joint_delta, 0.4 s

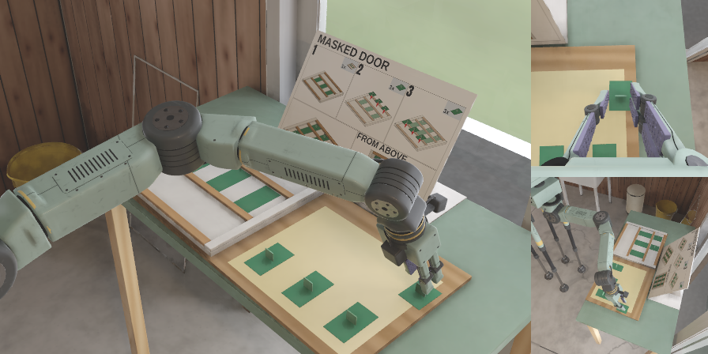R joints -14 102 95 72 100 80 -70, 898 -217 64, 41 7 -91, 18 -98 1, 34. Torso joints 617. Camera 273 -821 854, 39 72 -58, 88 -48 -1

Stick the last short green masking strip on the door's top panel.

R504492505493504494502500
